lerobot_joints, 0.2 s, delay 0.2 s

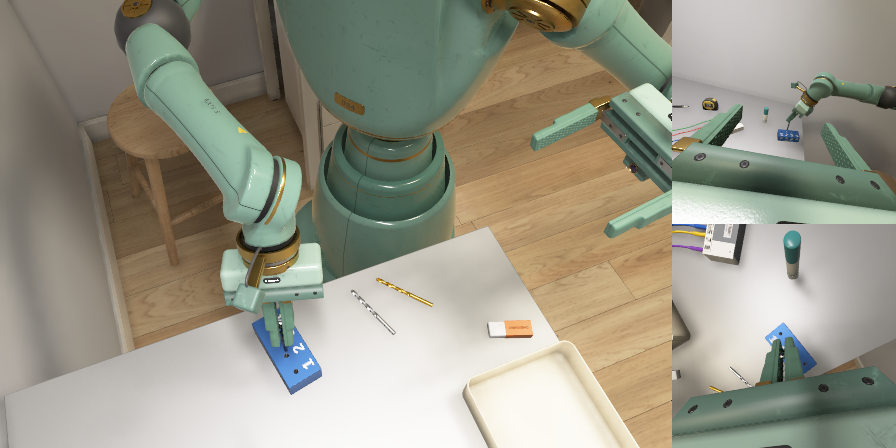R joints 90 -12 -86 60 -139 85 10, 555 167 116, 30 24 -92, 63 -78 0, 5. L joints -29 31 77 142 -82 73 -52, 314 382 324, 86 -50 -12, -51 -86 -1, 110. Torso joints 282. Camera 741 389 803, -44 -32 -84, -56 83 -2
{"right_j1.pos": 89.6, "right_j2.pos": -11.9, "right_j3.pos": -85.6, "right_j4.pos": 60.5, "right_j5.pos": -139.2, "right_j6.pos": 85.1, "right_j7.pos": 10.2, "right_grip.pos": 4, "left_j1.pos": -28.7, "left_j2.pos": 30.7, "left_j3.pos": 77.4, "left_j4.pos": 142.1, "left_j5.pos": -81.8, "left_j6.pos": 72.9, "left_j7.pos": -52.5, "left_grip.pos": 100, "t1.pos": 282.3}

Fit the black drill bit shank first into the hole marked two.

{"right_j1.pos": 89.1, "right_j2.pos": -11.8, "right_j3.pos": -85.8, "right_j4.pos": 60.1, "right_j5.pos": -139.4, "right_j6.pos": 84.4, "right_j7.pos": 10.2, "right_grip.pos": 0, "left_j1.pos": -28.7, "left_j2.pos": 30.7, "left_j3.pos": 77.4, "left_j4.pos": 142.1, "left_j5.pos": -81.8, "left_j6.pos": 72.9, "left_j7.pos": -52.5, "left_grip.pos": 100, "t1.pos": 282.3}
